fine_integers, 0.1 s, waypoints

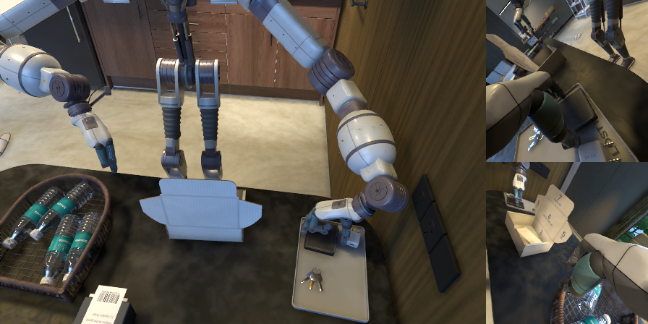R 546 -122 177, 14 9 -99, 80 58 17, 11, tips 21 36 153, 23 80 155, 8 54 93. L 661 544 32, 12 -5 -99, 23 97 -2, 67, tips 21 1 153, 21 -117 155, 8 -55 93. Base. Camera 1260 335 910, -72 -5 -70, -7 100 0
54599,-12228,17722,13877,27170,2271,1058,2110,3596,15337,2332,7960,15472,847,5428,9290,66083,54394,3230,3412,29957,-562,6668,2100,116,15340,2130,-11724,15505,845,-5460,9254,0,0,0

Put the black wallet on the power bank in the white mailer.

54644,-12185,17643,13877,27170,2273,1089,2135,3552,15324,2313,8063,15500,843,5420,9327,66089,54603,2671,3357,29987,-522,6637,2106,74,15342,2136,-11717,15515,847,-5461,9265,-7,12,8
